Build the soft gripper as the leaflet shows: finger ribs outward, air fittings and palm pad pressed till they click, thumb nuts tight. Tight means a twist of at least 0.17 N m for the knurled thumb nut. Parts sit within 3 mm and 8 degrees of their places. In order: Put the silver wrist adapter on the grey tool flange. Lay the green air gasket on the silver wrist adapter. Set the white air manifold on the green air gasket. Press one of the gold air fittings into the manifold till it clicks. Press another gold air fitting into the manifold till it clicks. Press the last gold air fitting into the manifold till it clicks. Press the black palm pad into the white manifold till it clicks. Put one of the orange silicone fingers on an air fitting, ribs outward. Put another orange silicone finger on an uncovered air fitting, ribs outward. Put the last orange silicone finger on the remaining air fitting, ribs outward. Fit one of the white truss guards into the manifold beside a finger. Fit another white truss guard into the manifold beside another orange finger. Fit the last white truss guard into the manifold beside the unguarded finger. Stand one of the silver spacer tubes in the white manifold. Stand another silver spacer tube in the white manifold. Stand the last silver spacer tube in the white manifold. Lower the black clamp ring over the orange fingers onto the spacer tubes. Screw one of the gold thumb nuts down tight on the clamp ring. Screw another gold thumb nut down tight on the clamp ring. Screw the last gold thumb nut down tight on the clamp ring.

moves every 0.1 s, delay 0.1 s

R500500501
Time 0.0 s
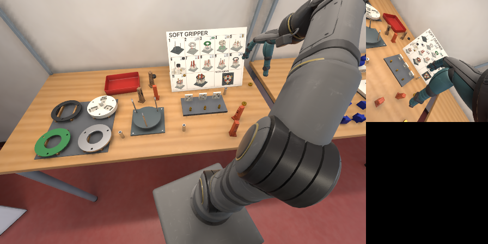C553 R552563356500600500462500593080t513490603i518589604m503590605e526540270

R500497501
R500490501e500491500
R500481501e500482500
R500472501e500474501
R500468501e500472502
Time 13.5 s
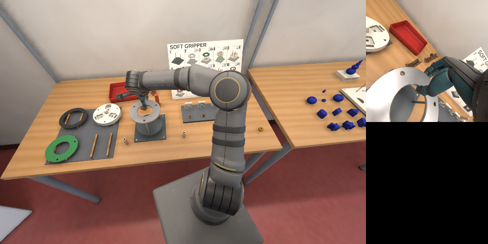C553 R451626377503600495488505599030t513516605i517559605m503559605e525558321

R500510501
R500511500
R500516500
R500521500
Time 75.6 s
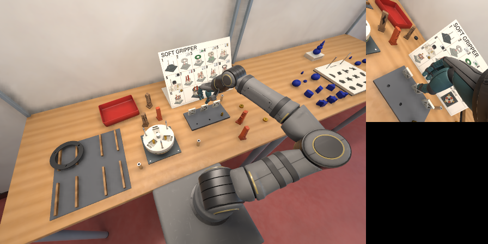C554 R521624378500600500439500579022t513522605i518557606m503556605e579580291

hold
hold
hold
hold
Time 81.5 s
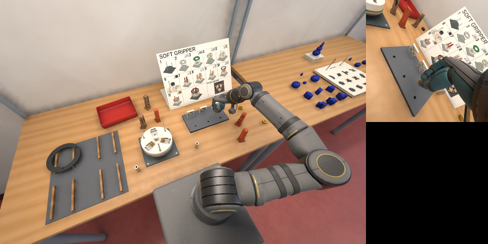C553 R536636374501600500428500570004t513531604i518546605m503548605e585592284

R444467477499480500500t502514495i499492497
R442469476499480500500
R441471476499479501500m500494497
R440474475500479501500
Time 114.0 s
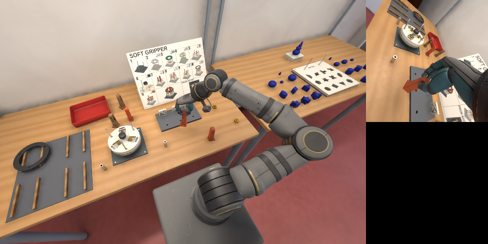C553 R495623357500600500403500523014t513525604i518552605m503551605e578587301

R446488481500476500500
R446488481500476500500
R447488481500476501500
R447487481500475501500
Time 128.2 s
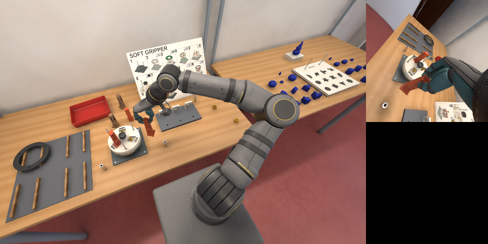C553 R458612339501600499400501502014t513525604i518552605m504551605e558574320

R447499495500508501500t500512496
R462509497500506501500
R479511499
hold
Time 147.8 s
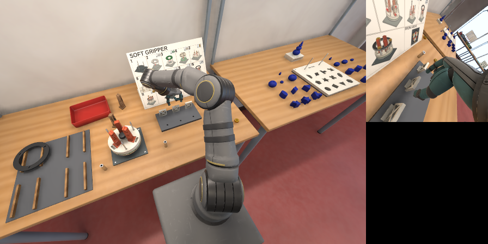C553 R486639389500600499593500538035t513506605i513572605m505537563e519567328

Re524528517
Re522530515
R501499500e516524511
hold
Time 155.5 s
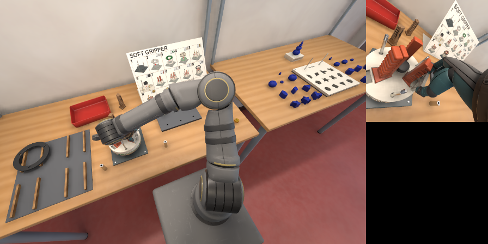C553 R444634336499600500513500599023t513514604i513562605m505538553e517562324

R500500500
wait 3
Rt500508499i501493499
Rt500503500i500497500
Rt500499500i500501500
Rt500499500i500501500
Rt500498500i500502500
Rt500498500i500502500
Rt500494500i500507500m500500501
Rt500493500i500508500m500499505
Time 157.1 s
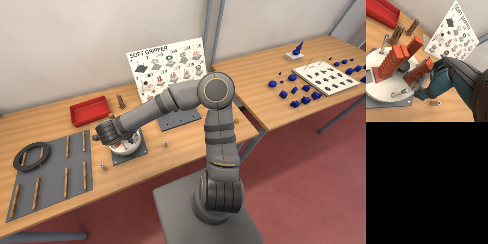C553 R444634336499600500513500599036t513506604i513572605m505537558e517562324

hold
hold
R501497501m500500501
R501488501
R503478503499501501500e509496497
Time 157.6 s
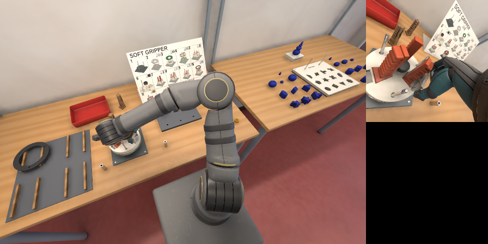C553 R444634336499600500513500599036t513506604i513572605m505537562e517562324

R513476513499506501500e516495497
R525480525500512500500e522496498
R537491537500518500500e524498498
R544500544500522499500e525500499
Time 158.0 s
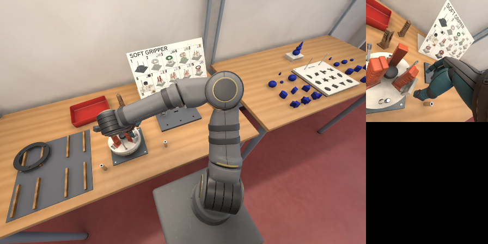C553 R450627342499600500523501597036t513506604i513572605m505537562e523561323

R547506548500524499500e523503500
R548509549500524499500e521504501
R547510547500524500500e518505502
R545510545500523500500e516506502
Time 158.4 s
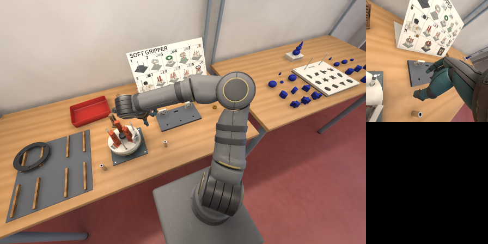C553 R465629358499600500548501588036t513506604i513572605m505537562e530562323

R543510543501522500500e513507503
R541510541501520499500e510508504
R539510539501519499500e509509505
R538509537500518499500e507509506
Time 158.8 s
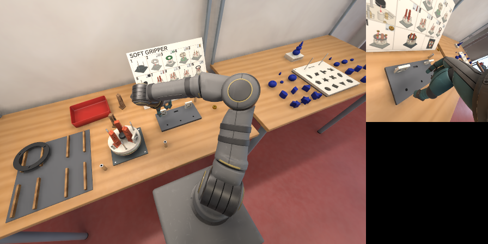C553 R477632370499600500565500576036t513506604i513572605m505537562e534563324

R536509536500518500500e506510506
R535508535500517500500e504510507
R533508534500517500500e503512508
R532507533500516499500e502512508
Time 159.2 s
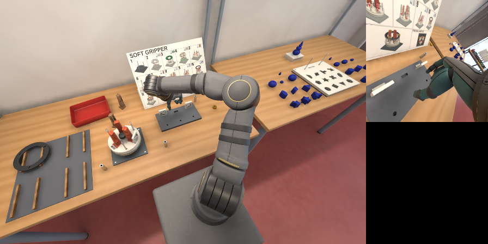C553 R488635381499600500579501562036t513506604i513572605m505537562e536567326

R531507531501516499500e500513508
R530507530501515499500e500513508
R528507527501514500500
R524506524500512500500
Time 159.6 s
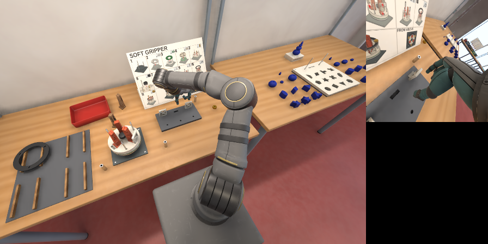C553 R498637391500600500588500547036t513506604i513572605m505537562e536571329

R517504517500508500500
hold
hold
hold
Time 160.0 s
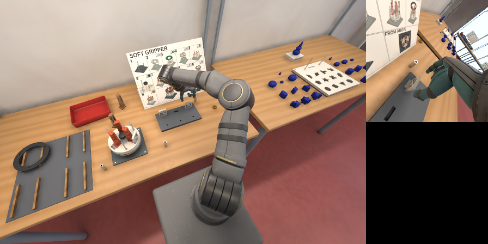C553 R503639396500600500592500539036t513506604i513572605m505537562e535574331

hold
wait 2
R501507501500501500500
R502514501
R502520501
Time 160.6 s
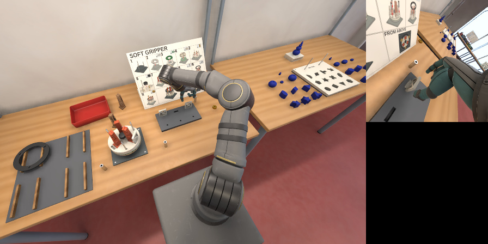C553 R504641397500600500592500538036t513506604i513572605m505537562e535574331

R501521501500501500500
R500518500
R500515500
hold
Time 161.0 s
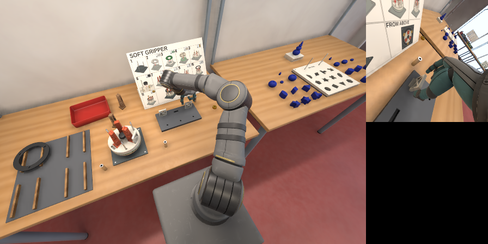C553 R504646397500600500593500537036t513506604i513572605m505537562e535576332

hold
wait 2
Rt500503500i500497500
Rt500506500i500495500
hold
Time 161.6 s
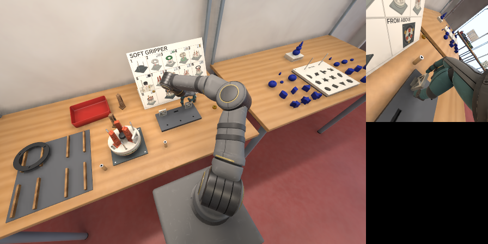C553 R504648397500600500593500537034t513507604i513571605m505537562e535577333

Rt500505500i500495500
Rt500504500i500495500
Rt500504500i500495500
Rt500504500i500495500
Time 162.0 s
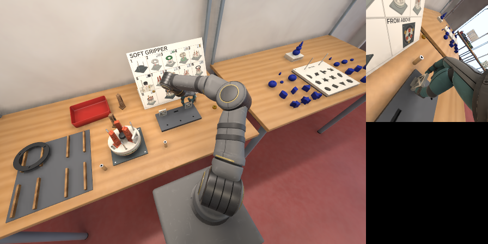C553 R504648397500600500593500537024t513513604i513564605m505537562e535577333

Rt500504500i500498500
Rt500503500i500496500
Rt500507499i501492499m500500498
Rt500509499i501490498m500500497
hold
Rt501510498i501489498m500500497
hold
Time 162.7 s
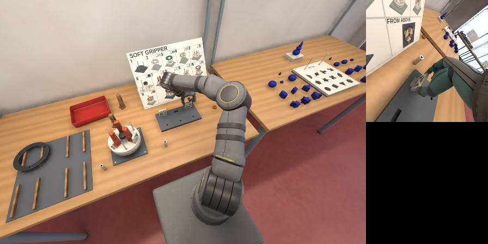C553 R504648397500600500593500537023t513514604i513562605m505537560e535577333

Rt501511498m500500497
hold
R500500500
Rm500500498
R500498500
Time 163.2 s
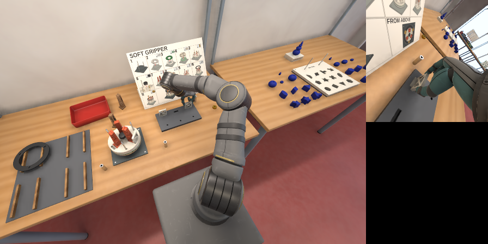C553 R504648397500600500593500537022t513515604i513562605m505537556e535577333

R500488500e502498498
R499477500500499500500m500500498e503493496
R494471497500492500500
R487472493500485500500
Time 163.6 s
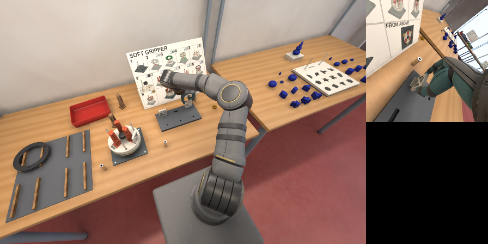C553 R503642397500600500592500539022t513515604i513562605m505537554e535575331

R481478489500479500500
R478482488500476500500
R478486488500475500500e508487489
R477488488500474500500e509490490
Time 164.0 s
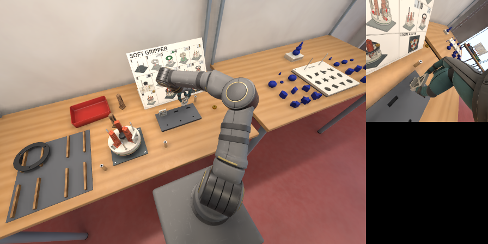C553 R497636393500600500580500560022t513515604i513562605m505537553e537570328

R477490488500474500500
R477491488500474500500
R478492487500474500500
R478492487500474500500
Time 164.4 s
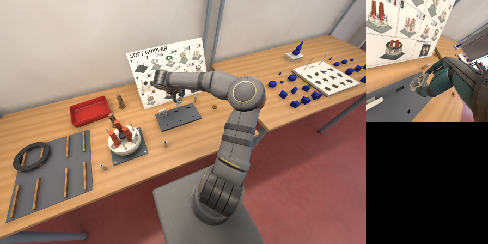C553 R490633390500600500562500578022t513515604i513562605m505537553e539567325

R478492488500474500500e509495493
R477492488499475500500e509498494
R477493488499475500500e510500495
R477493488500474500500
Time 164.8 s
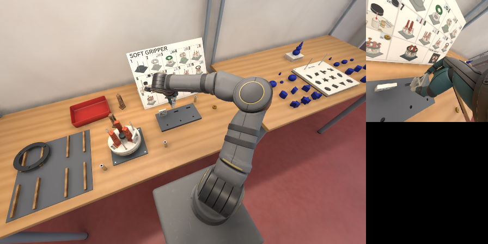C553 R483631386500600500537500593022t513515604i513562605m505537553e542565323

R477493488500474501500
R477493488500474501500
R478493488500474501500
R477492488500474500500e509505500
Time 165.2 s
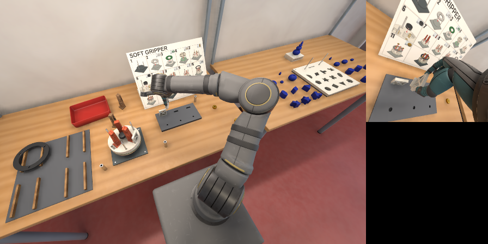C553 R475628381500600500505500600022t513515604i513562605m505537553e545565321

R478492488500474500500
R477492488500474500500
R477493488500475500500
R477493488500475500500
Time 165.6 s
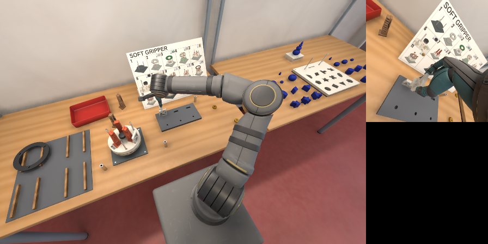C553 R468626378500600500480500598022t513515604i513562605m505537553e547566321

R477493488500474500500
R477493488499474501500e505513508
R478492488500474501500e503515509
R478493488499474501500e502516510
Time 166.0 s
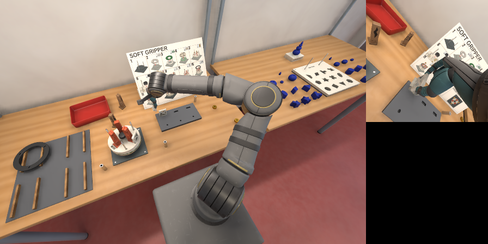C553 R461624374500600500453500588022t513515604i513562605m505537553e548569323

R478493488500474500500e499515510
R477493488500474500500e496515511
R477493488500475500500e494516512
R477492488500475501500
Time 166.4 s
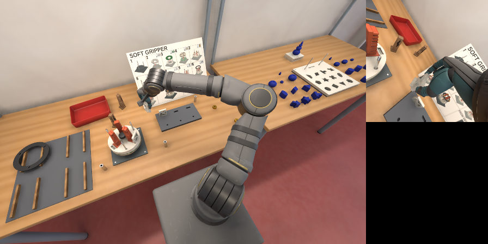C553 R453622370500600500430500571022t513515604i513562605m505537553e548574326

R477493488500474500500
R477492488500474500500
R477493488500474500500
R478493488500474501500
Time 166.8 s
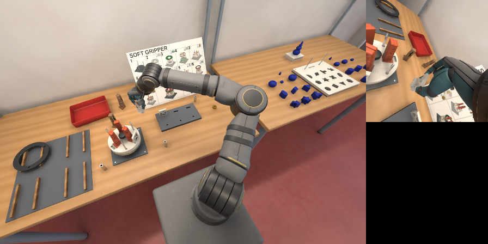C553 R445619365500600500411500545022t513515604i513562605m505537553e544580331

R478493487500474501500
R477493487500474501500e478518514
R477493488500474500500
R477494488500475500500
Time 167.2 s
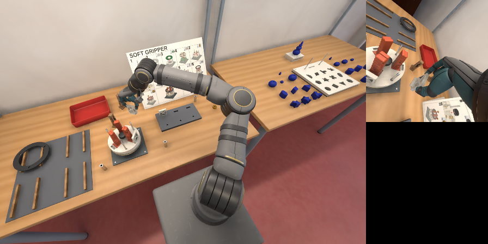C553 R439617362500600500402500521022t513515604i513562605m505537553e539583334

R477495488500475500500
R478496488500475500500
R478496488500474500500
R478498487500474500500
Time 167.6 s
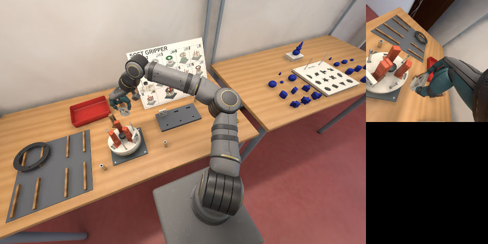C553 R431616358500600500400500493022t513515604i513562605m505537553e530588337

R478503488500475500500e465513504
R480509489500478500500
R486520492500485500500
R494529494500492500500
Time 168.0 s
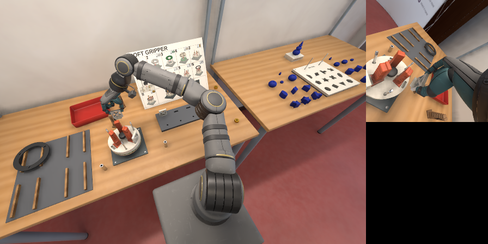C553 R424617354500600500406500466022t513515604i513562605m505537553e519591339

R500534495
R503532495
R503523496
R502512497
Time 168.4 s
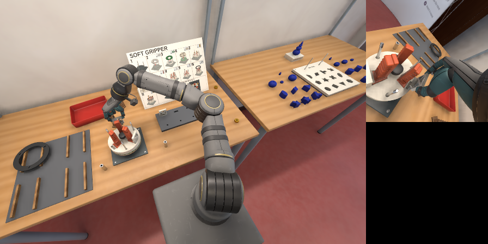C553 R424627352500600500407500462022t513515604i513562605m505537553e519596340

hold
hold
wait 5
R500503500500499499500
R499506500499500499500
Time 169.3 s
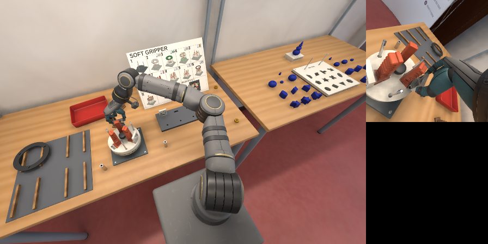C553 R424630352500600500407500462022t513515604i513562605m505537553e520597340

R499509500
R500509500
R501509500500500499500e498506501
R501508500
